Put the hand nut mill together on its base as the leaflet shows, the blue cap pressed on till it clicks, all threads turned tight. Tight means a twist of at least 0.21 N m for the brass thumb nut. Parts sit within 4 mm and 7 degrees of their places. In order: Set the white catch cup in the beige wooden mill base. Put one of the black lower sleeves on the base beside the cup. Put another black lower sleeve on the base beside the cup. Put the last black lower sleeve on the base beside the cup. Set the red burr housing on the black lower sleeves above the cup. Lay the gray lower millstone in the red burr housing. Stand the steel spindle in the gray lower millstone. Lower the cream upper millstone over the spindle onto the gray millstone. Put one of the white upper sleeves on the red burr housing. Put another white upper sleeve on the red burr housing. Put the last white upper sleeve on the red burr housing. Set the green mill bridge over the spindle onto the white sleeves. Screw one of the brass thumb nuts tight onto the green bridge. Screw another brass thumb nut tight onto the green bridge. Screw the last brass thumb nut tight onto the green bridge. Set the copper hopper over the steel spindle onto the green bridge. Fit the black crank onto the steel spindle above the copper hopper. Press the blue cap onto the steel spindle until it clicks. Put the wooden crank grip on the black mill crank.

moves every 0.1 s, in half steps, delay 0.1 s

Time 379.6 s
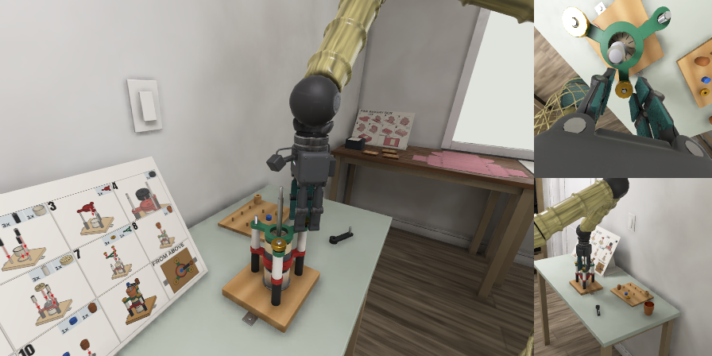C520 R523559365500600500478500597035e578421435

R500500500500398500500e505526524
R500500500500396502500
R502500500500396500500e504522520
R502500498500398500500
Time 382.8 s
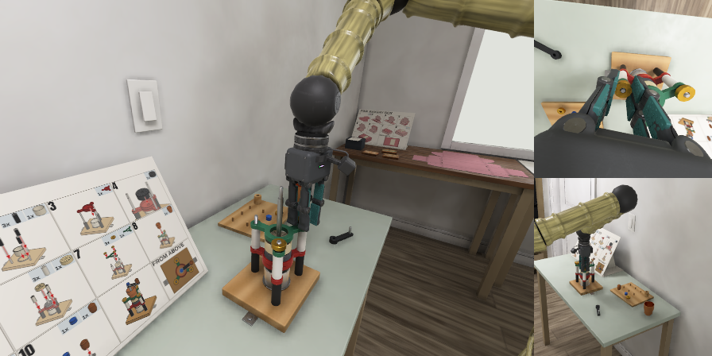C520 R523559366500600500428500431024e580434446

R502500498500558498500e500492496
R502500498500586498500
R502500498500600500500e497484488
R502500498500604500500
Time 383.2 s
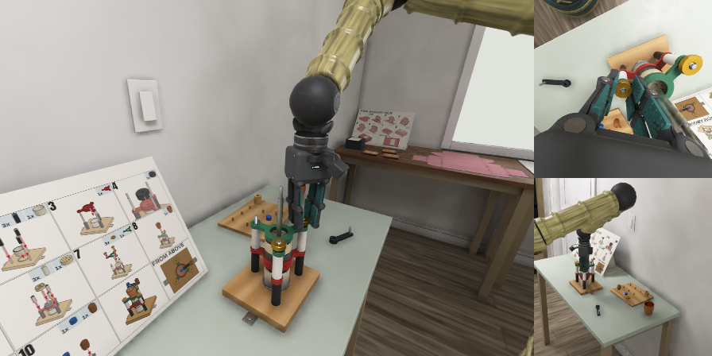C520 R523559366500600500403500476024e580431444

R502500498500604500500e496482484
R502500498500604498500
R502500498498604498500e499480486
R502500496500604500500e496480482
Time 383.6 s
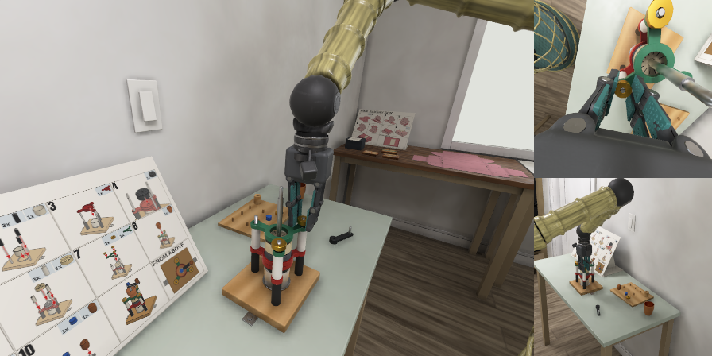C520 R523560366500600500415500553024e579427441

R502498496500602500500
R502498496500602498500e495474476
R502498496500604498500
R502498496498604500500e495472470
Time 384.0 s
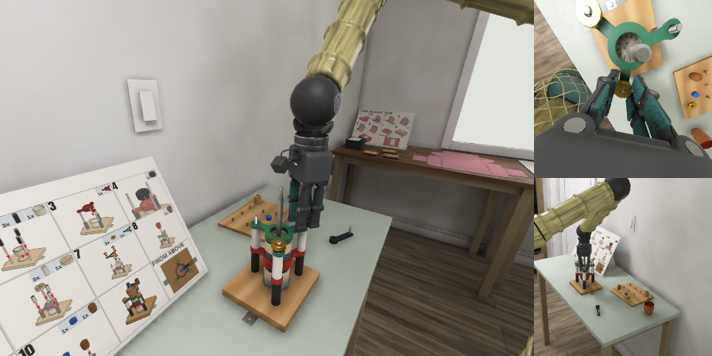C520 R523560366500600500477500597023e578422437

R502498496498604500500
R502498496500602498500e494470464
R502498496500592498500
R502498496500572500511e495478472
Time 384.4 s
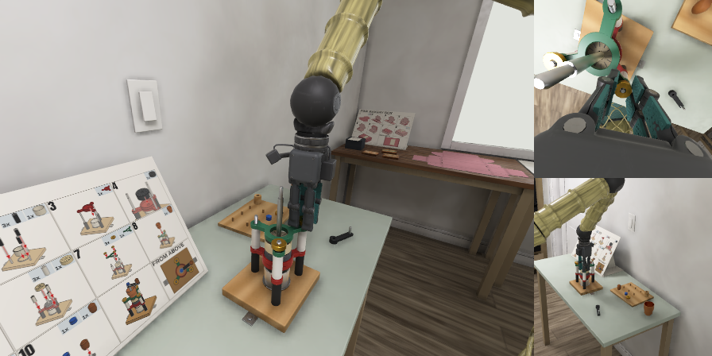C520 R523560366500600500552500585023e577415429

R502498496500518500500
R502498496500458500500
R500500500500420500500e506528534
R500500502500404500500
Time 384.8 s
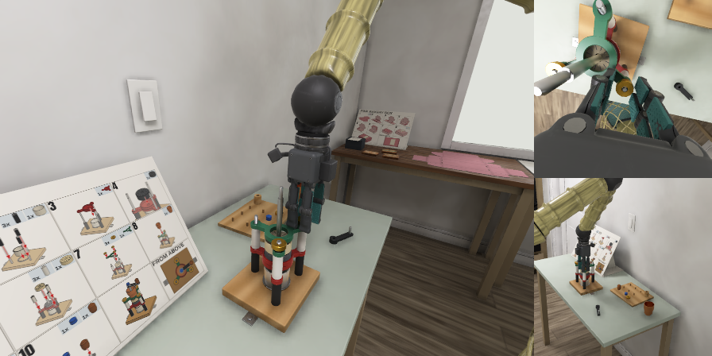C520 R523559365500600500550500586035e577414427

R498500500500398500500e506534540
R500500498500396502500
R502500500500398500500e505530530
R500498500500398500500e507530529
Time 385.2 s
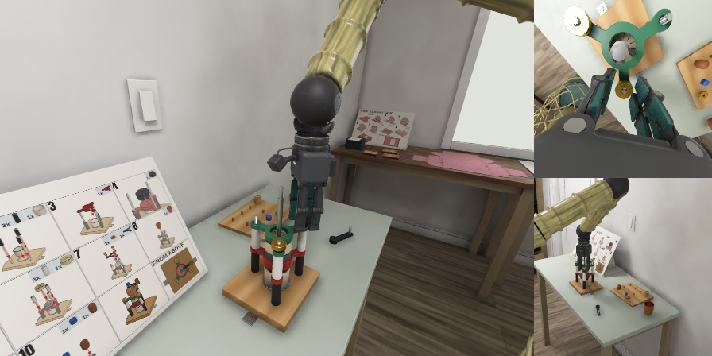C520 R523559365500600500475500597035e578421435

R500500500500396500500
R500500500500396502500e504524522
R500500498500398502500
R502500500500398500500e504524520
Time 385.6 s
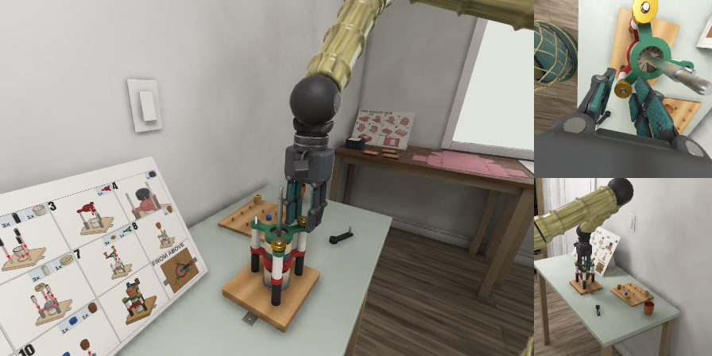C520 R523559366500600500414500551035e579426441

R500498500500396500500
R500500500500396500500e504522516
R500500498500396502500
R500500498500396502500e503518514
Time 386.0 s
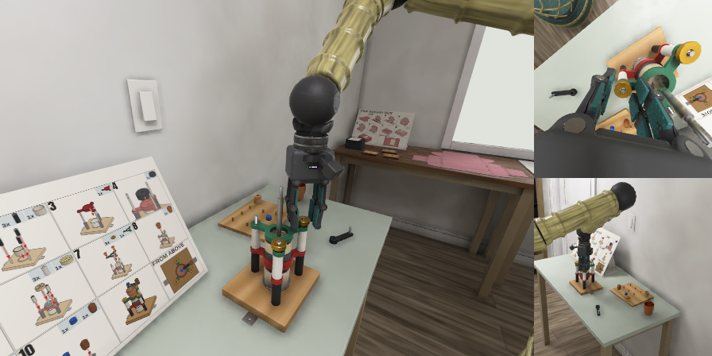C520 R523560366500600500403500475035e580431444

R500498500500398500500
R502500500500398500500e503518514
R500500498500396502500
R500500500500396502500e503514510
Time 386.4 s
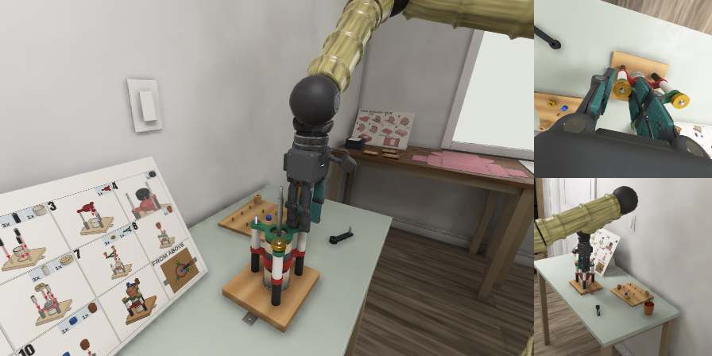C520 R523559365500600500450500414035e580435447

R500498500500396500500e503516510
R502500500502398500500
R500500500500410500500e501514506
R500500498500428500485
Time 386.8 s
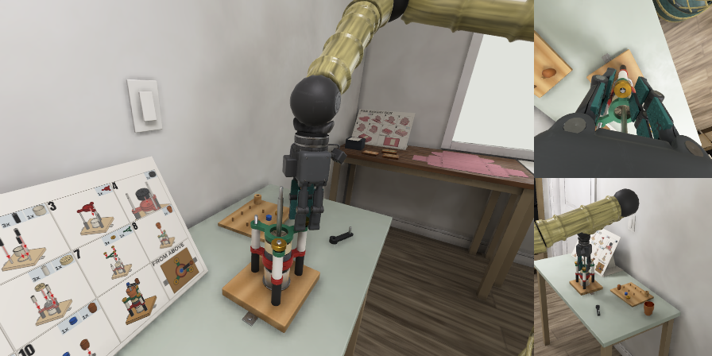C520 R523559366500600500525500403035e581437448

R500500500500482500500
R500498498500540500500e500496498
R502498498500580500500
R502498498500598500500e500490496
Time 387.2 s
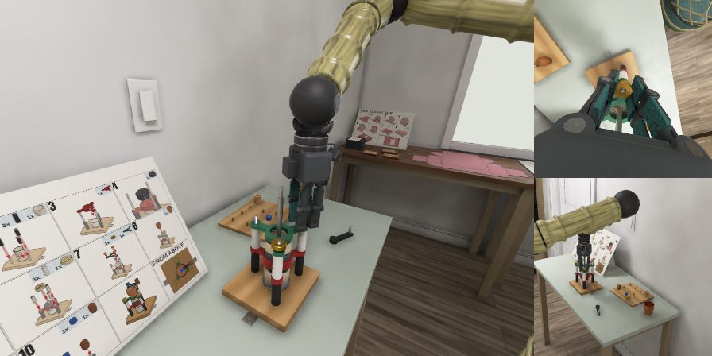C520 R523560366500600500523500403023e581438449

R502498498500602500500
R502498498500600500500e497488490
R502498498500578500500
R502498498500550500500
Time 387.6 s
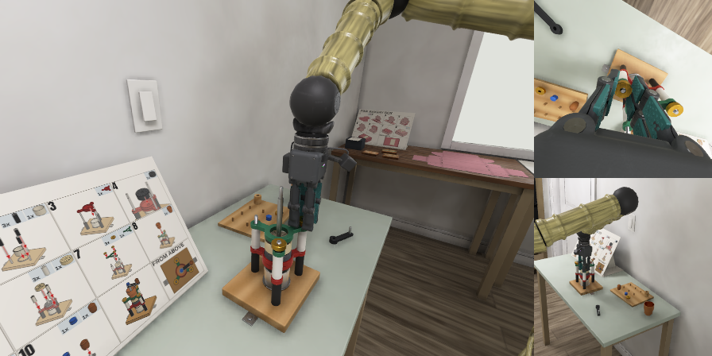C520 R523560366500600500451500413023e581435447

R502498498500536500500e500496498
R502498498500534500500
R502498498500534500500
R502498498500534500500
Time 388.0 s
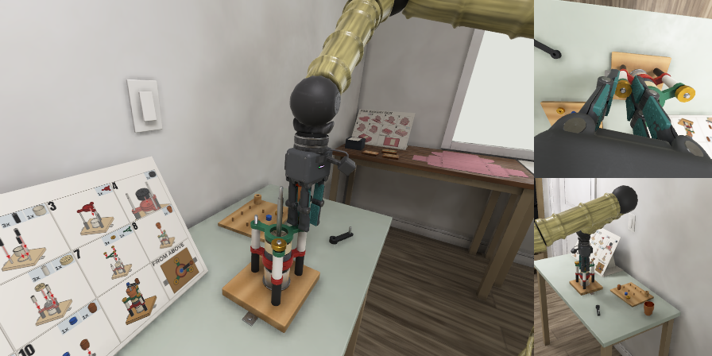C520 R523560366500600500428500430023e580434446

R502498498500556500500e500496498
R502498498500586500500
R502498498498600498500e497486488
R502498498498602498500e499484490
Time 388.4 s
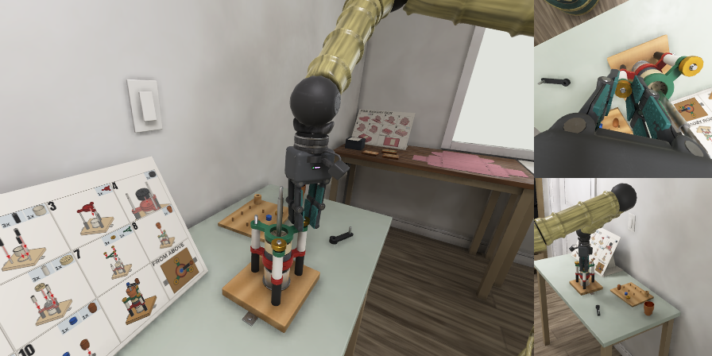C520 R523560366500600500403500475023e580432445

R502498498500604500500e497484486
R502498498500604500500
R502498498500604498500e496478482
R502498496500602498500e496480482
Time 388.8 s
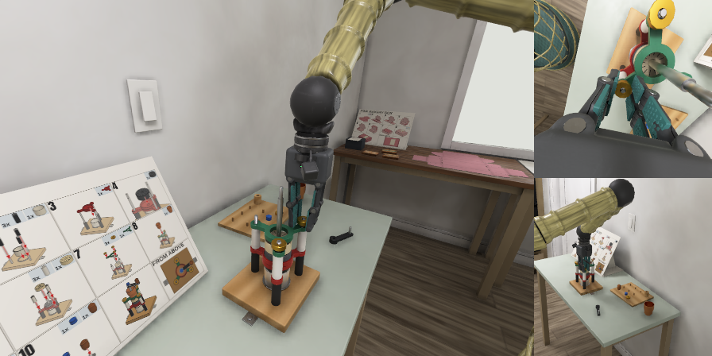C520 R523560366500600500414500551023e579428442

R502498496500580498500
R502498496500552500500
R502498496500538500500e500494496
R502498496500534500500
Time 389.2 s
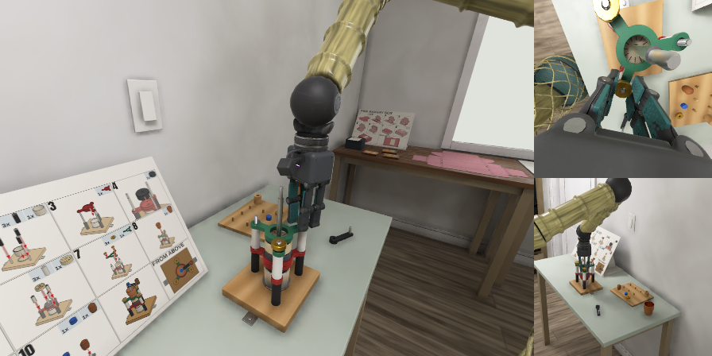C520 R523560366500600500452500588023e579424438

R502498498498534500500
R502498496498536500500
R502498496500556498500e497486486
R502498496500584498500
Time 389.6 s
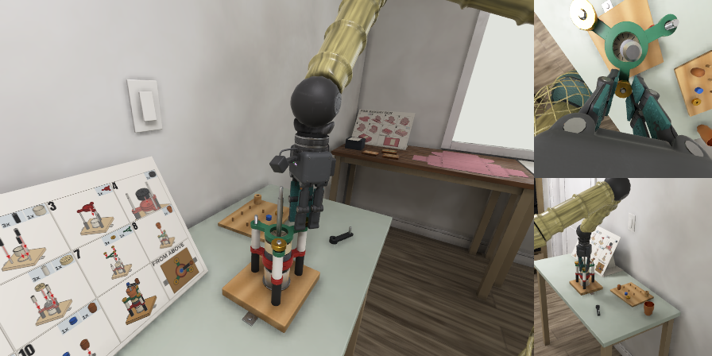C520 R523560366499600500480500598023e578422437

R502498496498600500500e497472474
R502498496500602500500
R502498496500592498500e495472468
R502498496498578498500
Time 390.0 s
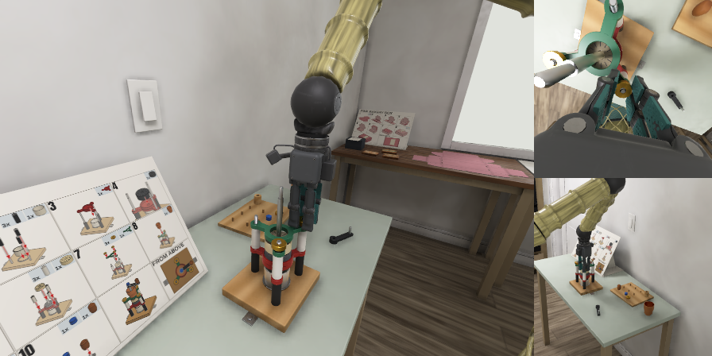C520 R523560366499600500550500586023e577416430

R502498496498550500500
hold
R502498496500502500500
R502498496500500500500
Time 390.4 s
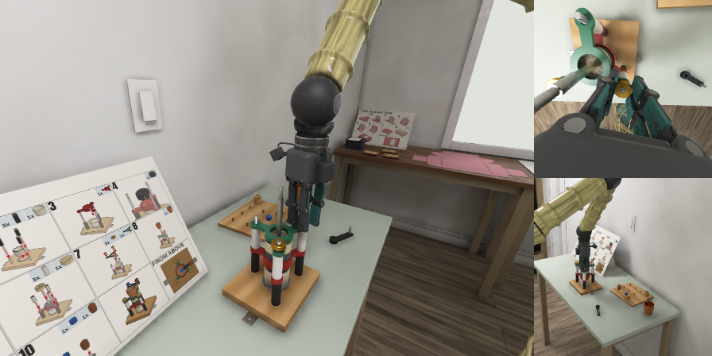C520 R523560366499600500574501568023e577412426

hold
R502498498500500500500
hold
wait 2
R500498498500494500512
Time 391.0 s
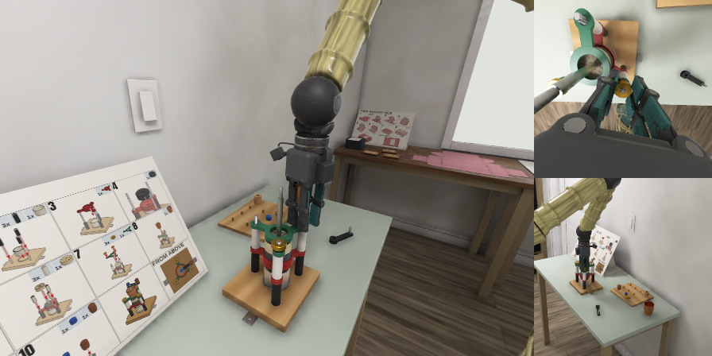C520 R523560366499600500574501567023e577412425

R502498496500468500500
R502498496500438500500e503522528
R500500498500416500500
R498500502500402500500e506532538
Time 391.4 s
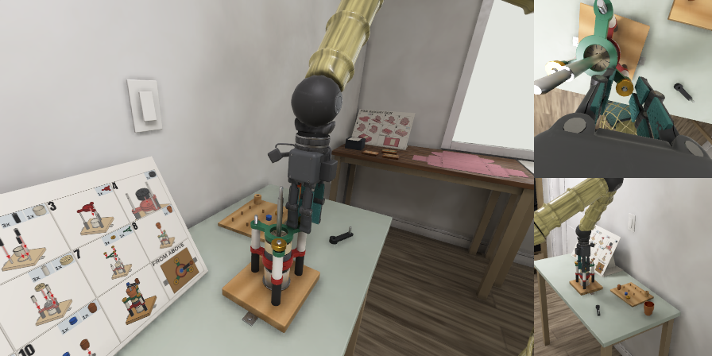C520 R523559365500600500549500587035e577414428

R500500500502398500500e506534536
R502500498502396502500
R500498498500396502500e507526527
R500498500500398500500
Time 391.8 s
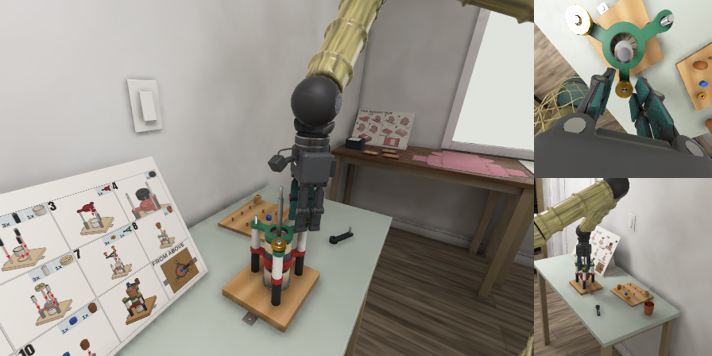C520 R523559365499600500473500596035e578421435

R500500502500398500500e505526526
R500500500502396502500e505526524
R500500498502396502500
R502500498502396500500e504520516
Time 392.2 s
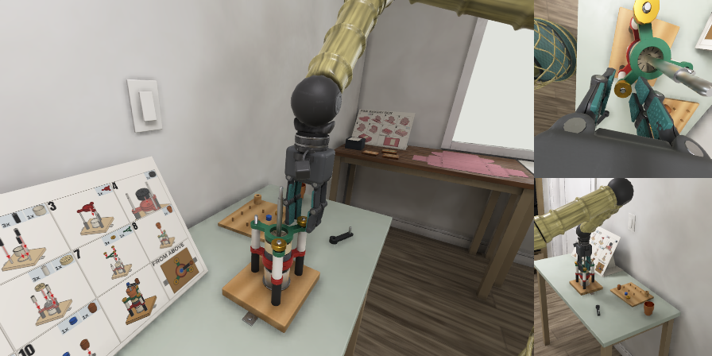C520 R523560366499600500413499549035e579426441

R500498500500396500500
R500500502500398500500e506520519
R500500500500398500500
R500500498500396502500e503518514
